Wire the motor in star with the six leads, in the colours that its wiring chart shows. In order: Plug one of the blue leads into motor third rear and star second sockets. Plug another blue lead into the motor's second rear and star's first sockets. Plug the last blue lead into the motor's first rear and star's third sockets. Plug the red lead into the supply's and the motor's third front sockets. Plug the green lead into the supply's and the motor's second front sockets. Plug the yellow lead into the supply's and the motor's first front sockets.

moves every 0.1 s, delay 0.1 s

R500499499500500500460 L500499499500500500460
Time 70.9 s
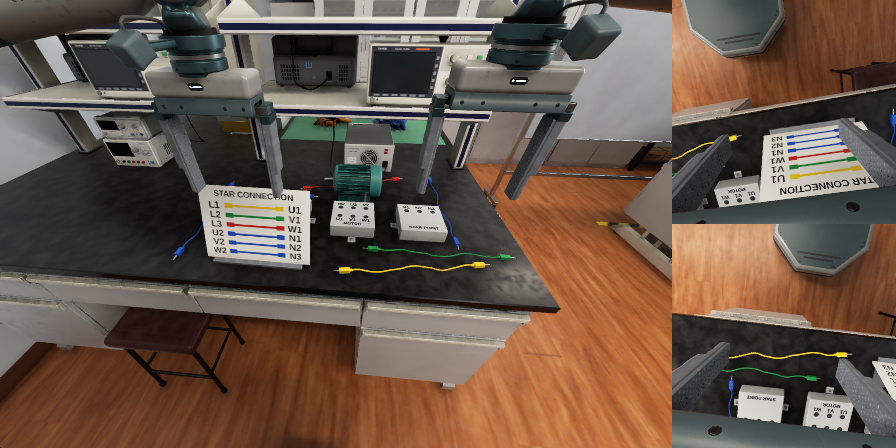C541 R551557334500600500401500512128e624503292 L458559339500600500401500512128e379508312

R502499502501501500460 L503500499500496500460
R504500508502501500460 L507502499501489500460
R507503516504502499460 L513507500501481500460
R509509524505503499460 L518514501502475500460
R511516530506504499474 L523522503502471500473e518494510
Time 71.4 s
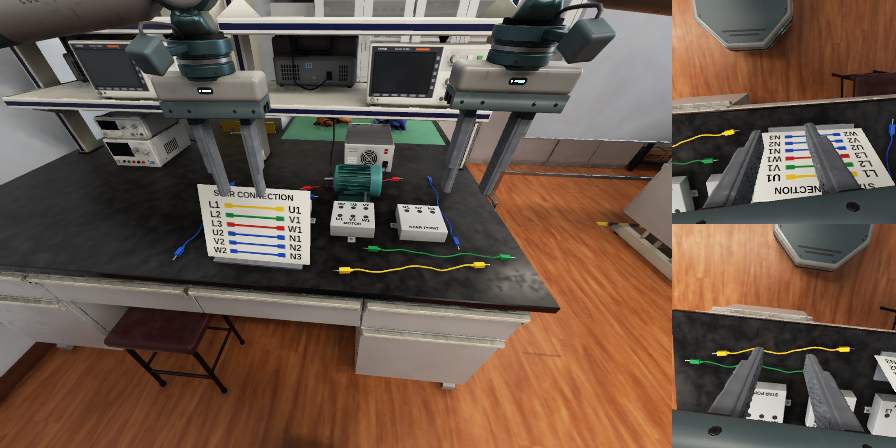C541 R552557337501600502401500514037e624504293 L460561339500600501400500498040e380507313

R513523534507504499500 L526531504502469500500e522495513
R514529537507504499500 L529538505502468501500e526497517
R515534539507504499500 L531544505502468501500e530501520
R515538541507504499500 L533548505502468501500e534503523
R515541541507504499500 L534551505502468500500e537506524
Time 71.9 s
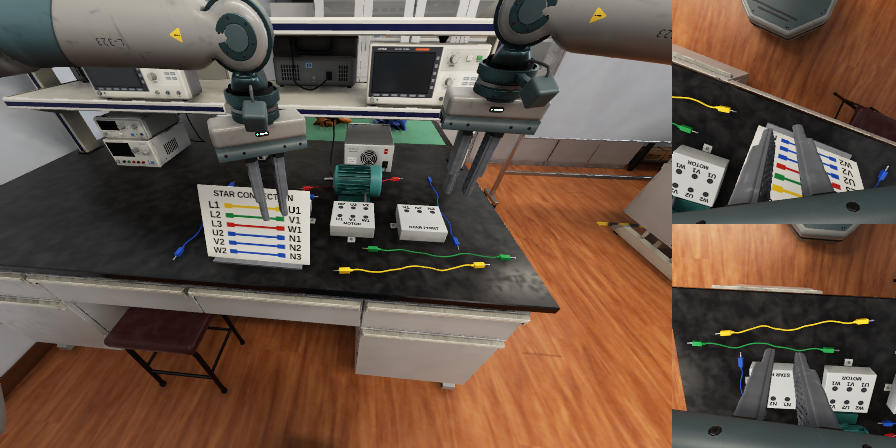C541 R558568352502599511402500519023e625510296 L472575341498600503411499454023e390505318

R515542542507504499500 L534551505502468500500
R515543542507504498500 L535551504502467501500
R515541541507504498500e497522514 L535547504502468501500
R515539539507504498500e496520513 L535544503502468501500
R514533535506504499500 L532536502502471501500
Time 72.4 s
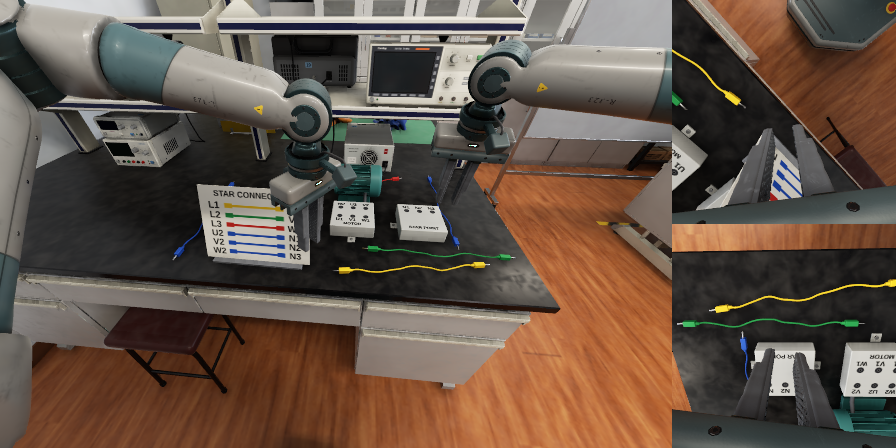C541 R564587370505598519403500525023e625520301 L486597343494600503442499419023e407508328

R512526530505503499500 L527529500501474501500
R508517521504502499500 L519518500501482500500
L510510500501490500500
R501502503
hold
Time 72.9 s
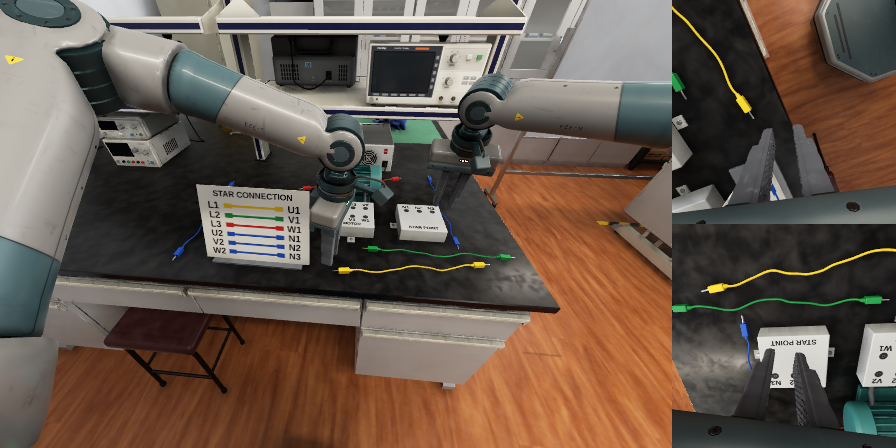C541 R568596380507597524404500529023e624525304 L495607344492600502468500405023e421511334

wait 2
L500499499
hold
R499498499 L499498498
R498498498
L499498498
hold
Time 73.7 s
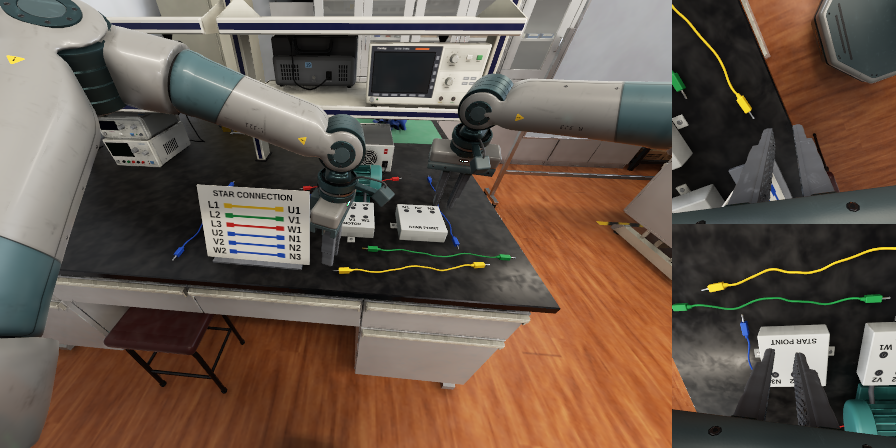C541 R568596381507597525404500529023e624525304 L496607344492600503468500405023e422511334

hold
hold
B501497501
B503491505
B506482510
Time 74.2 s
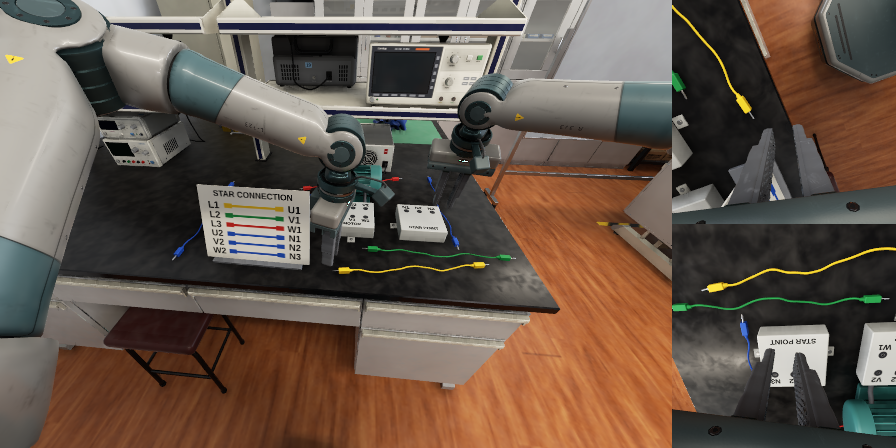C541 R568596380508597525404500529023e624525304 L496607344492600503468500405023e422511334

B509472515
B512463520
B514456524
R502499499 B517450528
B519444531
